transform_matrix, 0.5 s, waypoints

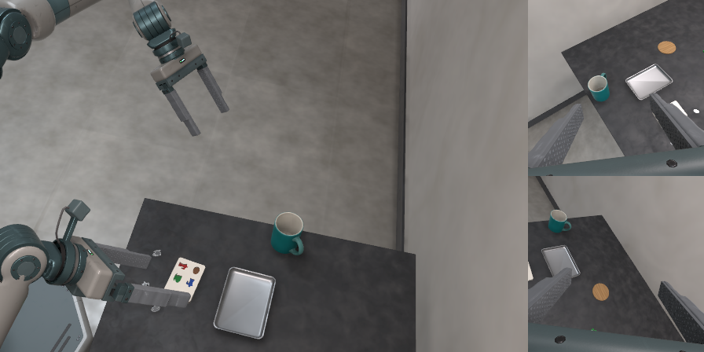R 647 -126 499, 62 50 -60, 78 -48 40, 128. L 523 369 386, 68 -20 -71, -26 -96 2, 98. Camera 889 -608 1445, -13 63 -77, 93 35 13
right matrix: 0.088 0.776 0.624 0.647 0.718 -0.484 0.500 -0.126 0.691 0.404 -0.600 0.499; gripper: 0.128
left matrix: 0.684 -0.262 0.681 0.523 -0.171 -0.965 -0.199 0.369 0.709 0.019 -0.705 0.386; gripper: 0.098

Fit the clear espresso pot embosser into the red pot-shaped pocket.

right matrix: 0.087 0.776 0.625 0.646 0.717 -0.484 0.501 -0.125 0.691 0.405 -0.599 0.499
left matrix: 0.732 -0.100 0.674 0.564 -0.064 -0.995 -0.078 0.340 0.678 0.014 -0.735 0.305; gripper: 0.086
